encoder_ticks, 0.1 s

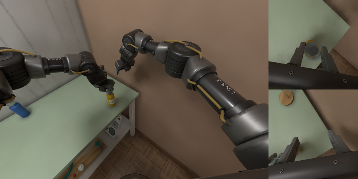R joints 90 -3 -92 42 -62 -9 -72, 748 -4 230, 43 20 -88, 42 -91 0, 70. L joints 93 16 -109 87 -57 -17 -37, 647 96 170, 43 -12 -90, -28 -96 0, 38. Torso joints 884. Base. Camera 128 -10 700, 68 -8 -73, -12 -99 0
3069,2015,1004,2526,1344,1951,1231,70,3107,2230,809,3036,1402,1850,1623,38,884,0,0,2048

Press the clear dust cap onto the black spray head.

3070,2016,1004,2527,1343,1951,1232,70,3110,2230,811,3038,1398,1855,1625,1,884,0,0,2048
